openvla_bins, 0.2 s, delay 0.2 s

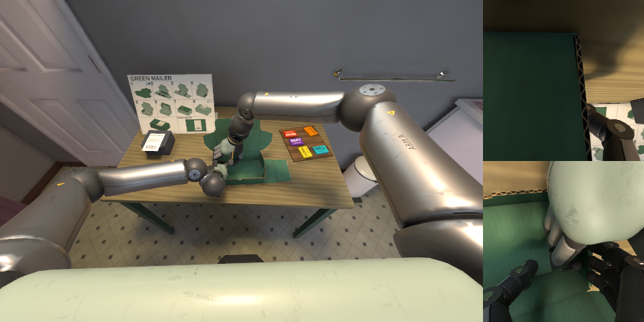R -74 4 725, -33 56 76, -94 -17 -28, 62, tips 0 -42 145, 23 38 147, 0 37 147, -23 37 146. L -114 27 753, -10 -22 97, -99 -1 -10, 6, tips 0 14 143, 23 -12 144, 0 -10 144, -23 -11 144. Base. Camera 1457, 0 -59 -80

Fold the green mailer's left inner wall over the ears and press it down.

128 128 127 128 128 128 114 128 128 128 128 132 128 128 132 128 128 133 129 128 128 128 128 128 128 11 128 130 129 128 128 128 128 127 129 128 127 128 128 128 128
